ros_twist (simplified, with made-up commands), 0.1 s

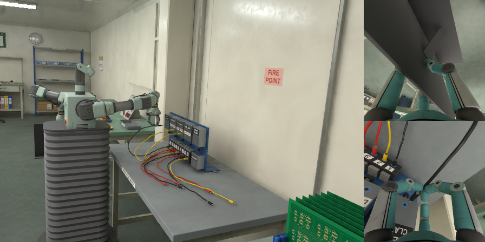R 573 54 188, 10 1 -99, -9 100 0, 3, tips 0 -11 133, 6 6 130, -7 4 133. L -64 677 51, -2 25 -97, 3 -97 -25, 0, tips 0 7 147, 5 -6 146, -4 -6 145. Base. Camera -198 -2078 650, 42 89 -18, 91 -41 6

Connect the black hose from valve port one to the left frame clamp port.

right_twist: {linear: {x: 0.008, y: 0.001, z: -0.005}, angular: {x: 0.00, y: 0.00, z: 0.00}}
right_gripper: {position: 0.000}
right_thumb: {thumb_x: 0.000, thumb_y: 0.000, thumb_z: 0.000}
right_index: {index_x: 0.000, index_y: 0.000, index_z: 0.000}
right_middle: {middle_x: 0.000, middle_y: 0.000, middle_z: 0.000}
left_twist: {linear: {x: 0.000, y: 0.000, z: 0.000}, angular: {x: 0.00, y: 0.00, z: 0.00}}
left_gripper: {position: 0.058}
left_thumb: {thumb_x: 0.000, thumb_y: 0.000, thumb_z: 0.000}
left_index: {index_x: 0.000, index_y: 0.000, index_z: 0.000}
left_middle: {middle_x: 0.000, middle_y: 0.000, middle_z: 0.000}
cmd_vel: {linear: {x: 0.000, y: 0.000}, angular: {z: 0.00}}
